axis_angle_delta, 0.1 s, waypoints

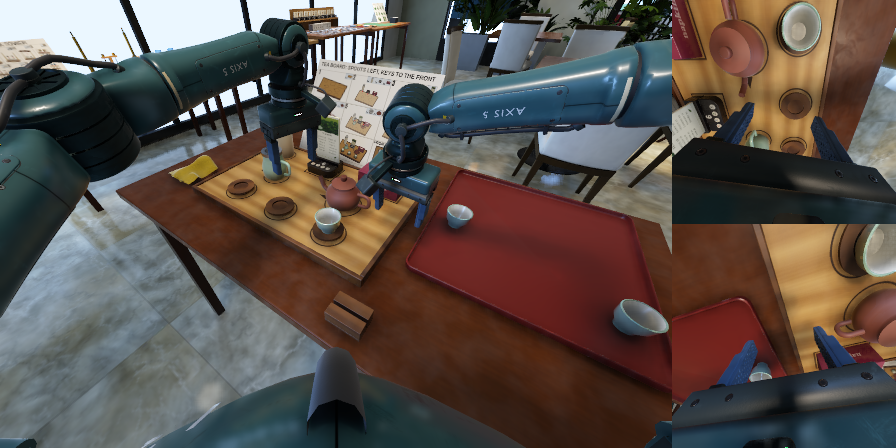R 501 -127 851, 17 -13 -98, 61 79 0, 80. L 601 90 910, 3 3 -100, -67 74 0, 80. Base. Head 0 43. Camera 112 0 1177, 73 0 -68, 0 -100 0

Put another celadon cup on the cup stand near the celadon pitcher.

right position: -0.7 -5.1 -0.9; rotation: -0.22 -0.23 -0.95 12.3
left position: -0.7 -1.5 -0.5; rotation: -0.46 0.28 0.84 3.3
base: 0.0 0.0 0.0
head: -0.2 -0.1
